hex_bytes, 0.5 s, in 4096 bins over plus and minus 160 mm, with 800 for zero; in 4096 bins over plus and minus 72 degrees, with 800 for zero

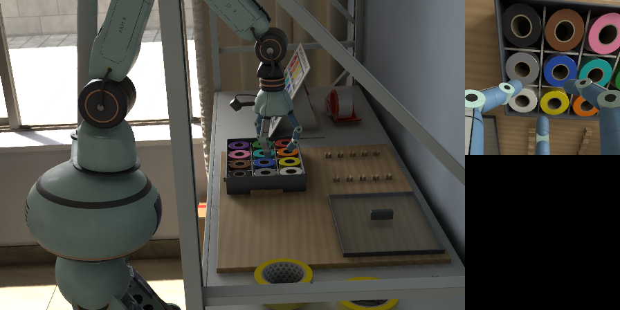R 70 632 1540, 0 100 0, 43 0 90, 61, tips 0 -38 147, 34 19 147, -33 19 147. Base. Camera 736, -2 39 92, 100 5 0

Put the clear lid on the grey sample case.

2D062E7F07FA7FEBA4932800800800800800800800800800800800800
